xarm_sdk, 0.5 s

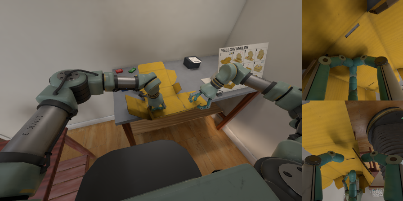R 445 -370 40, 8 45 -89, -80 56 21, 45, tips 0 -30 133, 27 15 133, -26 15 133. L 482 -151 3, 11 -22 -97, 99 -10 14, 0, tips 0 9 132, 7 -3 130, -6 -2 132. Base. Camera 100 -20 504, 67 -15 -73, -22 -97 0
right.set_servo_cartesian([444.6, -370.3, 40.2, 166.6, 23.5, -130.5])
right.set_gripper_position(270)
right.move_thumb(0.0, -30.4, 132.8)
right.move_index(27.2, 15.2, 133.1)
right.move_middle(-25.9, 15.3, 132.9)
left.set_servo_cartesian([481.6, -150.9, 3.5, 171.8, 11.9, 82.5])
left.set_gripper_position(0)
left.move_thumb(0.0, 9.3, 132.3)
left.move_index(6.6, -3.0, 130.0)
left.move_middle(-6.1, -2.2, 132.0)
base.move(0.0, 0.0, 0.0)

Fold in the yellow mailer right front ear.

right.set_servo_cartesian([489.0, -335.6, 55.4, 176.6, 29.3, -111.8])
right.set_gripper_position(264)
right.move_thumb(0.0, -30.5, 132.7)
right.move_index(25.5, 15.1, 132.1)
right.move_middle(-26.6, 15.9, 132.9)
left.set_servo_cartesian([482.5, -151.9, -4.8, 171.6, 12.7, 82.3])
left.move_thumb(0.0, 7.8, 130.6)
left.move_index(6.7, -2.5, 130.5)
left.move_middle(-2.9, -1.2, 130.7)
